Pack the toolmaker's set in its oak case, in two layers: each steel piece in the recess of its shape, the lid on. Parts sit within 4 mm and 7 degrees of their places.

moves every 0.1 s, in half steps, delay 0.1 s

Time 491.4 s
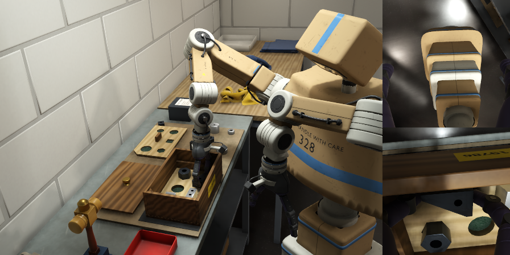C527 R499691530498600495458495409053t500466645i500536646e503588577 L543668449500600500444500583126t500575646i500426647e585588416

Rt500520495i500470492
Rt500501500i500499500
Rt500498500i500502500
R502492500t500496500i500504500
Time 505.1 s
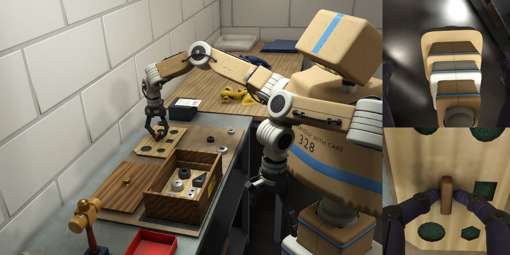C527 R453693617500600500595500469013t500485646i500515647e506603598 L543668449500600500444500583126t500575646i500426647e585588415

Rt500505500i500494500
Rt500507497i500490496
Rt500519490i500471484
R504496500t500530480i500457468
R504492500t500533478i500454464
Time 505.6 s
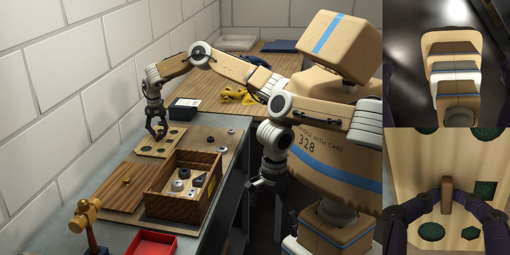C527 R453694617500600500595500469008t500488646i500512647e506603598 L543668449500600500444500583126t500575646i500426647e585588416

R504476500i500454464
R504454498
R505424492
R511402481
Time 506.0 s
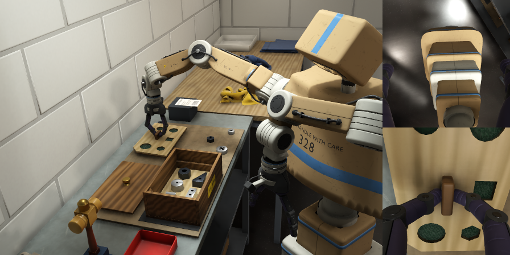C527 R453690617500600500595500469007t500489645i500512646e507601598 L543668449500600500444500583126t500575646i500426647e585588415

R519402455
R525414428
R532434408
R535448397
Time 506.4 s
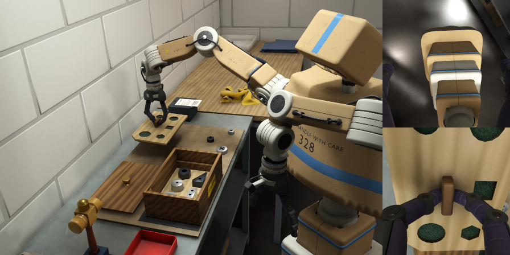C527 R456670607499600500595501469007t500489645i500512646e514585595 L543668449500600500444500583126t500575646i500426647e585588415

R537460391
R537468391
R539470387
R539470389
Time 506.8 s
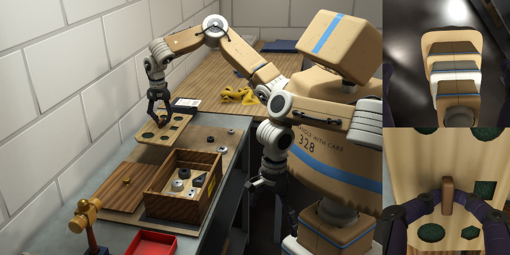C527 R463663585499600501595501469007t500489645i500512646e519578593 L543668449500600500444500583126t500575646i500426647e585588416

R539470387
R537470387
R537470387
R537472389e483492459
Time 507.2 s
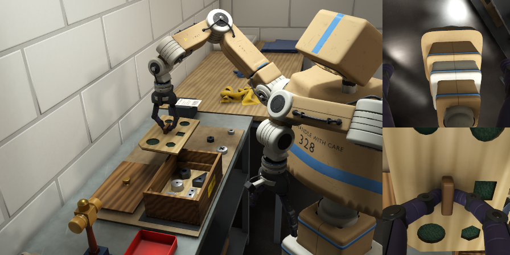C527 R469658564499600501595501469007t500489645i500512646e520574588 L543668449500600500444500583126t500575646i500426647e585588416

R539476387e477498457
R537486389
R535510395e469508448
R530536412e459524457
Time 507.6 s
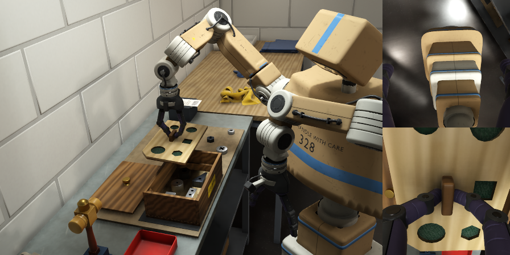C527 R476654542499600501595501469007t500489645i500512646e517572579 L543668449500600500444500583126t500575646i500426647e585588416

R518548445e460532475
R510548473e465534490
R506528494
hold
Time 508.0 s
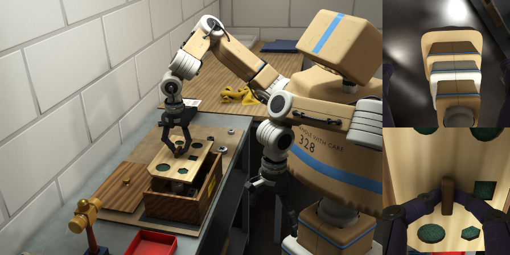C527 R480664529500600501595500469007t500489645i500512646e509578574 L543668449500600500444500583126t500575646i500426647e585588416

R504496498
hold
R504496496
R507496484500500498500t500531480i500453463
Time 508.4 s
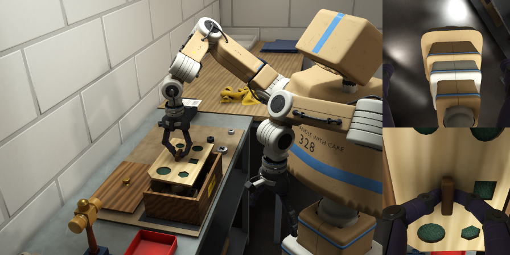C527 R480665529500600500595500469007t500489645i500512646e509578574 L543668449500600500444500583126t500575646i500426647e585588416

R512498469500500494500
R516502463497500492500e484512469
R514506465498500494500e478522475
R511510477498500496500
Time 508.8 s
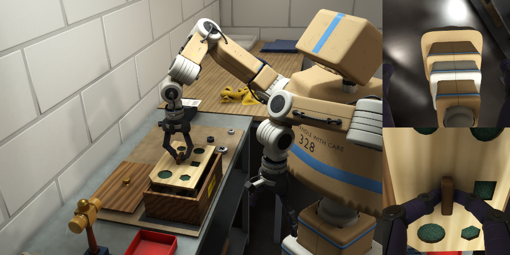C527 R482666523504600499595496469007t500489645i500512646e506580569 L543668449500600500444500583126t500575646i500426647e585588416

R505508490
R504508498
R504508500
R504512500
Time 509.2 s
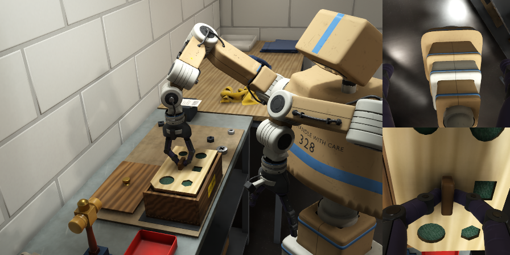C527 R483669521505600499595495469007t500489645i500512646e505582568 L543668449500600500444500583126t500575646i500426647e585588416

R502516500
R502528500
R502540500
R504544498
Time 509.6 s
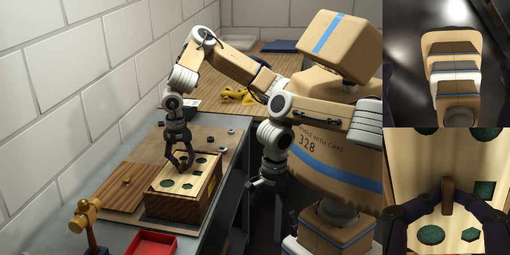C527 R483673521505600499595495469007t500489645i500512646e503584568 L543668449500600500444500583126t500575646i500426647e585588416

R502538496
R502522498
hold
hold
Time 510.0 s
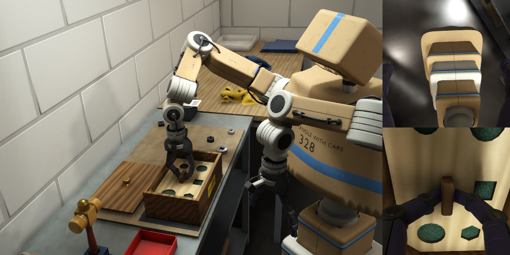C527 R482681520505600499595495469007t500489645i500512646e501588567 L543668449500600500444500583126t500575646i500426647e585588416

hold
Rt500524487i500462475
Rt500509496i500485494
Rt500499500i500501500
R504494500t500497500i500503500
R504480500t500495500i500504500
R502460504t500493500i500505499
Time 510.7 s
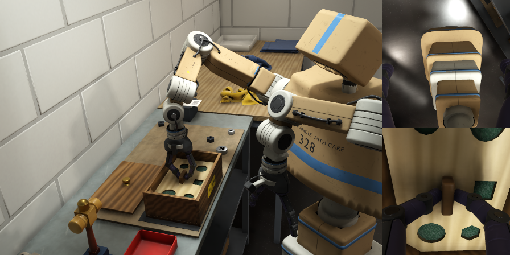C527 R483681521505600499595495469013t500486645i500516647e501587568 L543668449500600500444500583126t500575646i500426647e585588416

R503440522498496500500i500504500
R505428546494492500500t500493501i500506500
R511442573490490501500t500484501i500516500
R516466593488488503500t500484501i500516500
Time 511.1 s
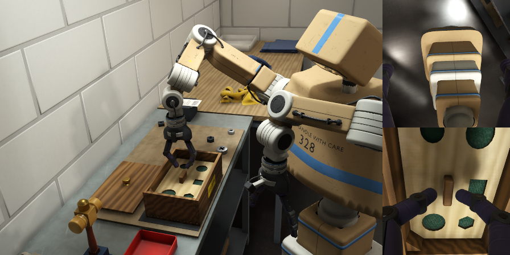C527 R483668527505600495596494473026t500479646i500521647e507583580 L543668449500600500444500583126t500575646i500426647e585588416

R523488603488484503500i500513500e542524614
R531498604488484503500e553530611
R538504594488484503500e561534598
R544506589490486503500e566538590
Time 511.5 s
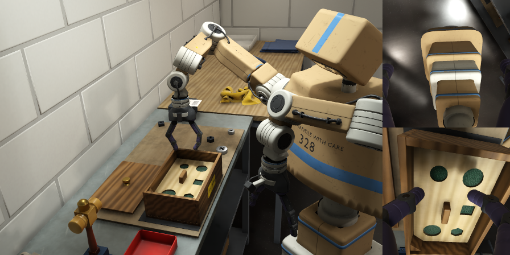C527 R487667548504599486598494483054t500464646i500535647e519590604 L543668449500600500444500583126t500575646i500426647e585588416

R548504583490486503500e571534579
R549504579490486503500e582514563
R555506581492488503500e599492550
R564506584492488503500e613488541
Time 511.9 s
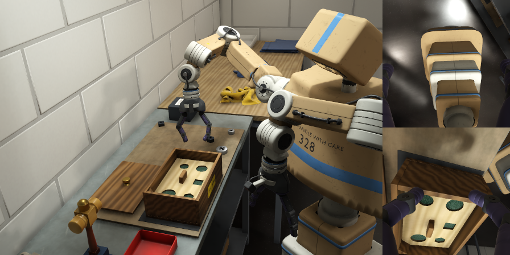C527 R497668564503597477600495494055t500464646i500536647e537594619 L543668449500600500444500583126t500575646i500426647e585588416

R570508582490488503500
R571516577490488503500
R573528571490488503500e599518519
R566542562492490503500
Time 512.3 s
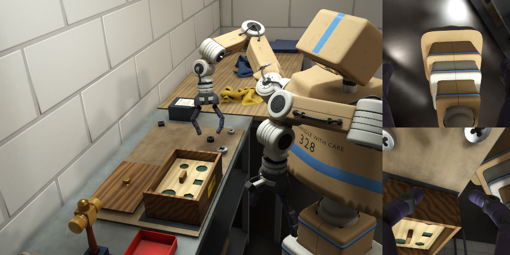C527 R509670579503596471600498502055t500464646i500536647e556594624 L543668449500600500444500583126t500575646i500426647e585588416

R553548547494492502500
R532546526
R515534511
R506514502
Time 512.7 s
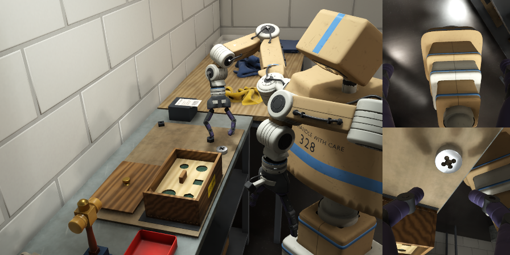C527 R519681589503594466600500508055t500464646i500536647e569599627 L543668449500600500444500583126t500575646i500426647e585588416

R504502500
hold
hold
R502512500
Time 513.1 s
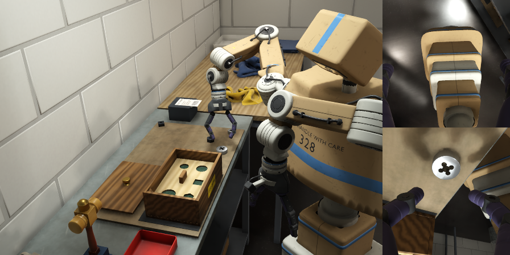C527 R520683589503594466600500508055t500464646i500536647e569599627 L543668449500600500444500583126t500575646i500426647e585588416

R502528502
R502544502
R502552500
R502546500
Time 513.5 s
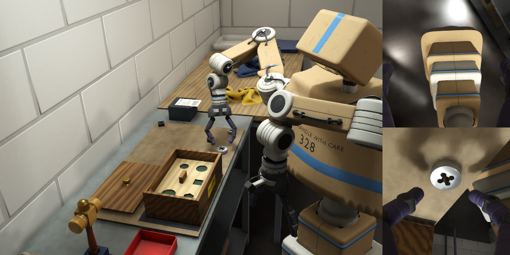C527 R520692589503594466600500508055t500464646i500536647e566603628 L543668449500600500444500583126t500575646i500426647e585588416

R504530500500500502500t500506500i500494500
R504514500t500512500i500488500
Ri500488500
R502498500t500509498i500487497
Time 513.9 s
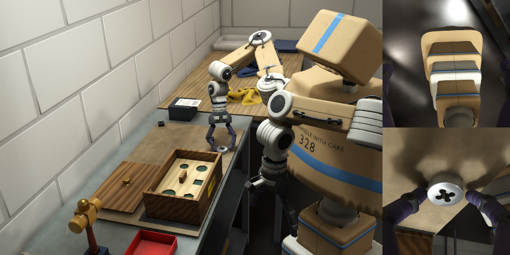C527 R520696589503594466600500508041t500472647i500529647e565605629 L543668449500600500444500583126t500575646i500426647e585588416

Rt500519493i500471489
Rt500531485i500455476
Rt500534483i500452473
Rt500536482i500450471
Rt500535483
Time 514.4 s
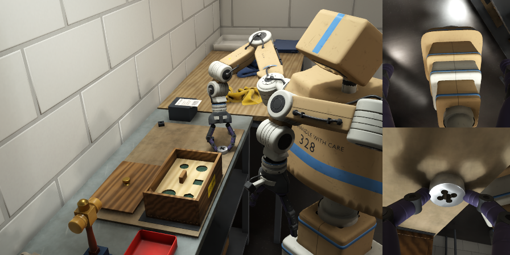C527 R520696590502594466600500508037t500474645i500528646e565605629 L543668449500600500444500583126t500575646i500426647e585588416

R502494500
R502480500
R502460500e510490497
R500432496e514480493
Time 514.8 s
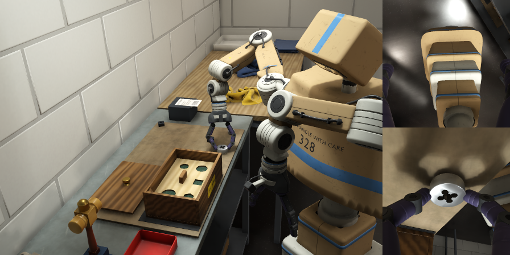C527 R520694590502594466600500508037t500474645i500528646e565604628 L543668449500600500444500583126t500575646i500426647e585588416

R493410492500502500500
R476408476500508500500
R455420457502514498500
R438440442502518498500
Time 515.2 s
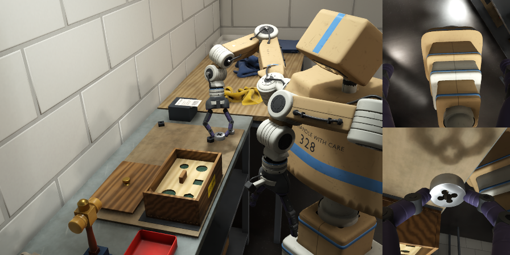C527 R514675585501594467600500502037t500474645i500528646e565598626 L543668449500600500444500583126t500575646i500426647e585588416

R429456432500520500500
R429468427500522500500
R433474422502524500500
R432478416502526502500e398504473
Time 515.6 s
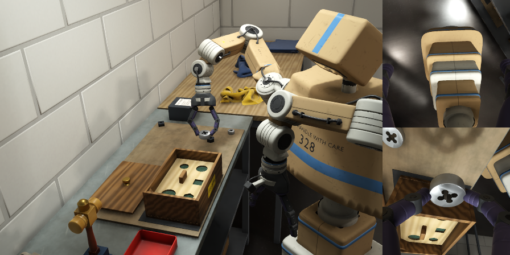C527 R499669570497595469599499487037t500474645i500528646e546598624 L543668449500600500444500583126t500575646i500426647e585588416

R434480414500526502500e402504466
R440480416500526502500e405502456
R447480419500526502500e424478449
R450480415498528502500e444448434
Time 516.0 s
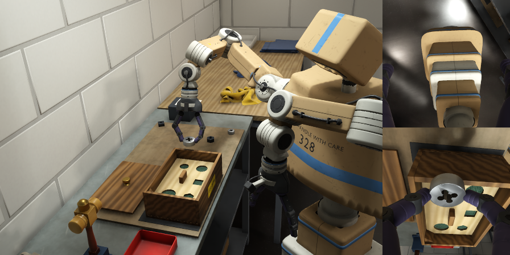C527 R485666553491596472595499468037t500474645i500528646e527596615 L543668449500600500444500583126t500575646i500426647e585588416

R454476409498528504500
R459476402498528504500
R463476396498530504500
R469478396496530504500
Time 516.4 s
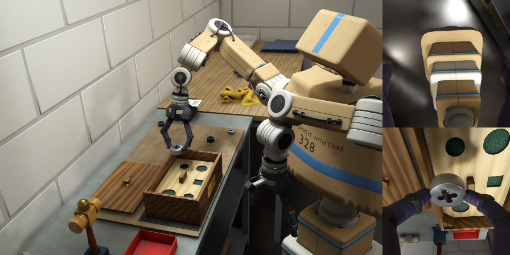C527 R476662533484595475586501449037t500474645i500528646e517582596 L543668449500600500444500583126t500575646i500426647e585588416

R477478393496530504500
R485488393496530504500e463482398
R493506394496530504500e454508407
R500536416496524502500e445538427
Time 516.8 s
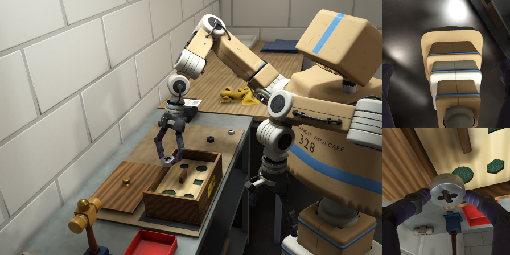C527 R472662511477595477572501431037t500474645i500528646e509578575 L543668449500600500444500583126t500575646i500426647e585588416

R504564444496516502500e446554447
R502566474
R503554490
R504528498
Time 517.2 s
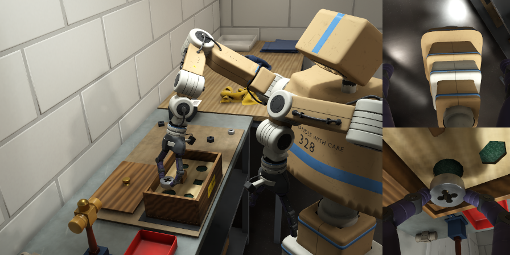C527 R471675503475594478567500425037t500474645i500528646e501587568 L543668449500600500444500583126t500575646i500426647e585588416

hold
hold
hold
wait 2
R502508500
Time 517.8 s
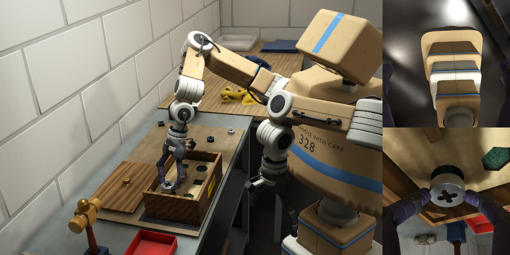C527 R472677503475594477567500426037t500474645i500528646e501588568 L543668449500600500444500583126t500575646i500426647e585588416

R502520500498500498500
R502524500
R502518500
R504508500
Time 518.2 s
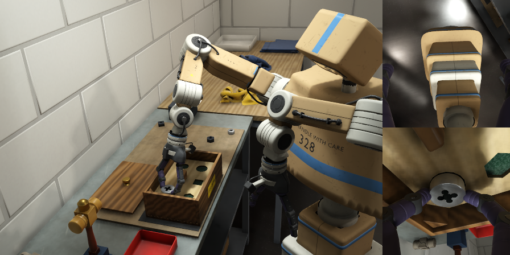C527 R471682503476594476567499426037t500474645i500528646e499590567 L543668449500600500444500583126t500575646i500426647e585588416

R504500500
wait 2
R502498500t500518494i500471489
R504500500t500499500i500499500
Rt500498500i500502500
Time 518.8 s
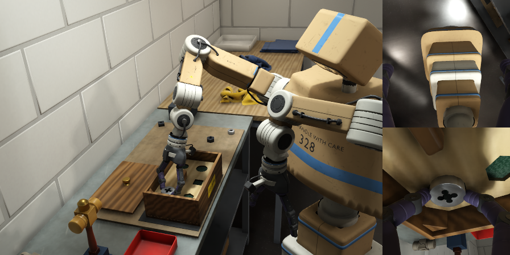C527 R471682503476594476567499426039t500473645i500529646e499591567 L543668449500600500444500583126t500575646i500426647e585588416

R502496500t500496500i500504500
R502482502
R502460506
R506438524502496500500
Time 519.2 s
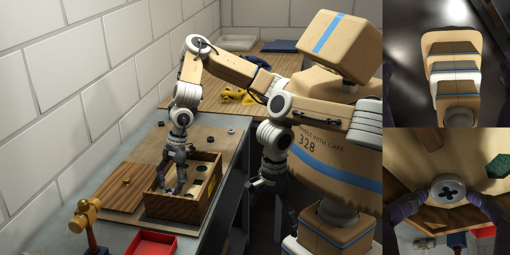C527 R471679504476594477567499426046t500470645i500532646e500589568 L543668449500600500444500583126t500575646i500426647e585588416

R507428546504492500500t500501501i500496500
R509442576506488500500t500508499i500487498
R510464596506484500500t500501500i500496500e526510588
R513484605506482498500t500512497i500483496e524528595
